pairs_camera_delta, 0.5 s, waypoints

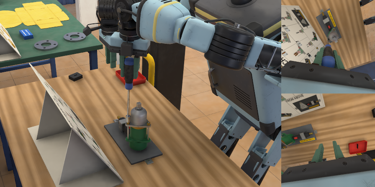R -112 -118 1431, -2 86 51, -45 -46 76, 31. L -34 -62 1157, -4 86 51, 97 16 -19, 29. Base. Camera 849, 2 -86 -51

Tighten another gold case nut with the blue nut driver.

R: position x=+0 y=+0 z=+0 | L: position x=-1 y=+7 z=+2 rotation rx=-1.7 ry=+58.6 rz=+34.1 grip=-29 | base forward=+1 left=+0 turn_left=+0.0
